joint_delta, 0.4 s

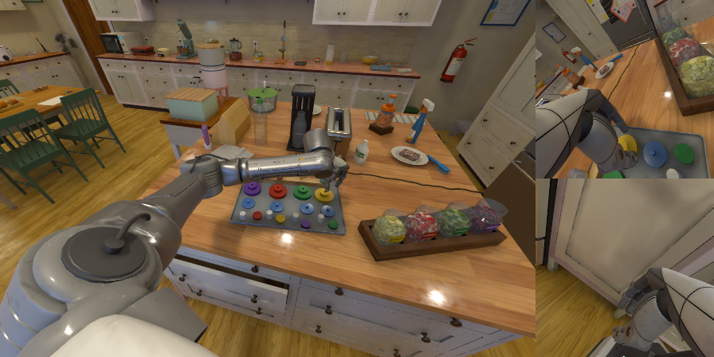R joints 0 17 -75 24 -130 44 4, -19 -319 472, 0 0 -100, -93 -37 0, 30, tips 15 28 134, 25 74 135, 6 74 135, -11 74 131. L joints 51 45 -51 96 48 -64 34, 738 180 1074, 0 0 -100, -92 39 0, 20, tips 14 -24 134, 17 -73 136, 7 -47 80, -11 -43 71. Torso joints 891. Base. Head 35 40. Camera 124 49 1599, 62 44 -65, 57 -82 0

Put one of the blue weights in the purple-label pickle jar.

R500500500500500500499499t500500500i500500500 L500491497487490508500495t500495500i499501500m500500501r501500500 B500500500
